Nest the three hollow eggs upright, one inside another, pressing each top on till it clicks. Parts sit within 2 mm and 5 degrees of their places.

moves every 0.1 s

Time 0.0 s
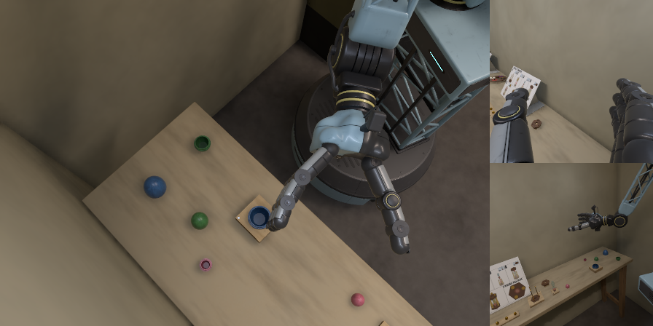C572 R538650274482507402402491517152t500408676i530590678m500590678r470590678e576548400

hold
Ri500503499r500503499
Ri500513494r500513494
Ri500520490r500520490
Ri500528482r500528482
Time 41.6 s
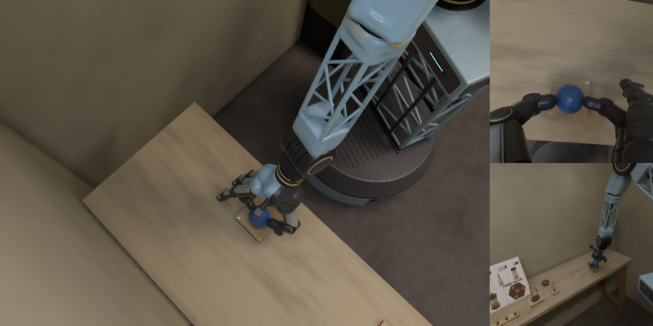C572 R512748298469591471425495566043t500463658i530595676m500530660r470595676e560578351

R500497500t500499502m500502499
R500491500t500495508i500502499m500506501r500502499
R500483500t500491514i500515492m500511510r500515492
R501471502t500489515i500517491m500512515r500517491
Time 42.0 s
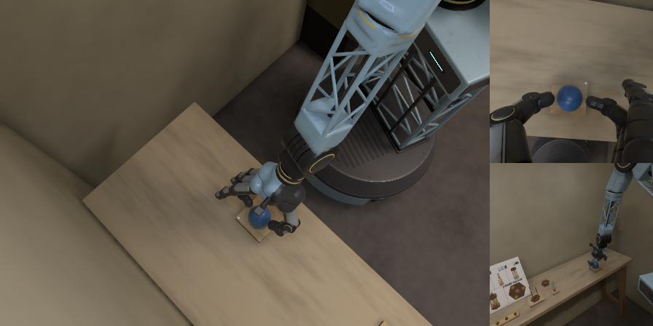C572 R512743298469591471425495566058t500456668i530603673m500538666r470603672e562575352

R503462504t500488511i500516490m500513516r500520487
R509457511t500488505i500514490m500511509r500514490
R516458519t500488502i500512490m500511504r500511491
R523468527t500488500i500510492m500511501r500508494
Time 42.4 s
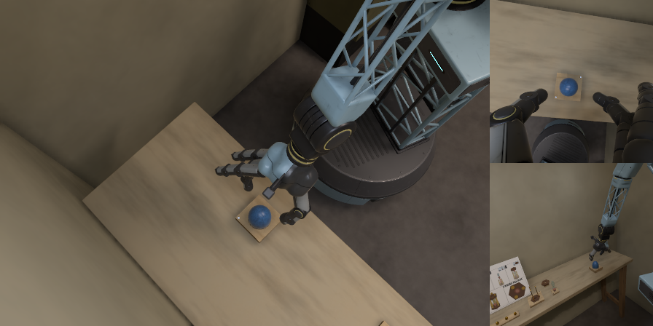C572 R517725303469590471425495566088t500441676i530620661m500553678r470621660e575562362

R525480531t500489499i500506495m500512500
R523490528t500490499m500511500
R519495523t500494500r500501499
R514498517t500498500
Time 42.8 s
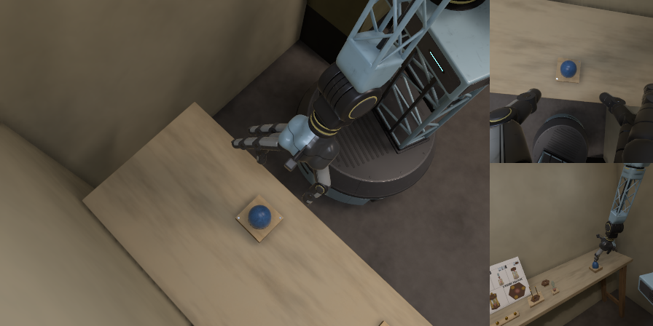C572 R526720315469590471425495566110t500431676i530624657m500565678r470624658e582554372

R509499511t500501500
hold
R501500501
hold
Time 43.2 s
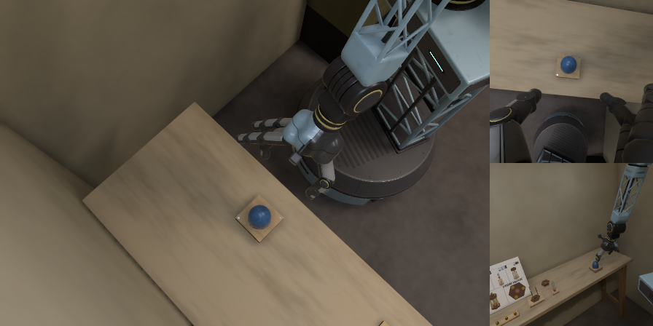C572 R528720317469591471425495566109t500433676i530624657m500565678r470624657e583553374

hold
hold
hold
hold
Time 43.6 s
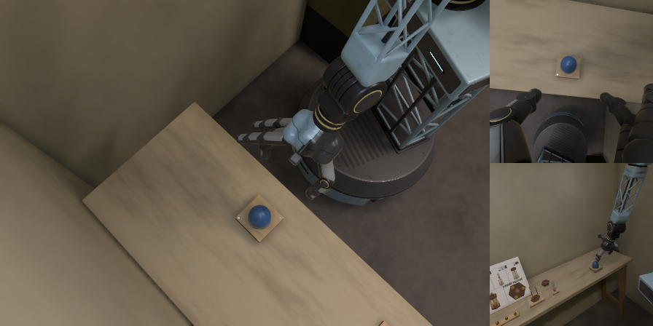C572 R528720317469591471425495566109t500433676i530624657m500565678r470624657e583553374

hold
hold
hold
hold
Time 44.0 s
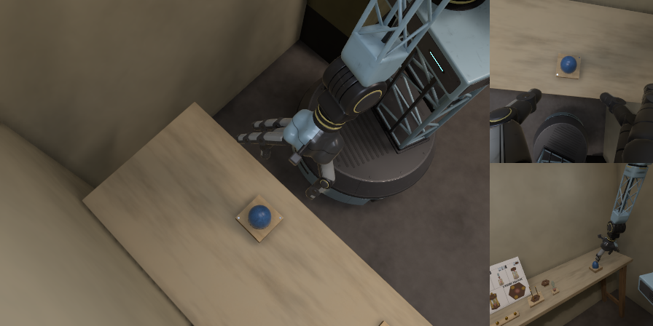C572 R528720317469591471425495566109t500433676i530624657m500565678r470624657e583553374

done
